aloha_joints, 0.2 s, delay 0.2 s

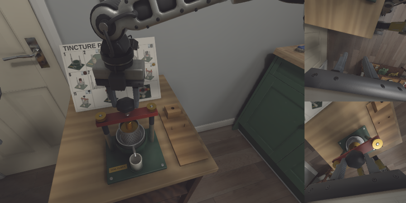R joints 120 13 -118 94 -60 70 85, 431 -27 1033, 0 0 -100, -30 -95 0, 51. L joints 101 69 -95 120 -84 92 -40, 370 284 1017, -1 0 -100, -100 0 1, 44. Torso joints 438. Base. Camera 120 -21 1317, 71 -19 -68, -26 -97 0
[1.755, 1.209, -1.661, 2.092, -1.470, 1.614, -0.690, 0.40, 2.095, 0.235, -2.067, 1.633, -1.051, 1.221, 1.479, 0.46, 0.438, 0.000, 0.000, 0.000]

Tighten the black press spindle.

[1.754, 1.208, -1.661, 2.091, -1.471, 1.613, -0.690, 0.40, 2.193, 0.173, -2.198, 1.633, -0.918, 1.123, 2.296, 0.41, 0.438, 0.000, 0.000, 0.000]
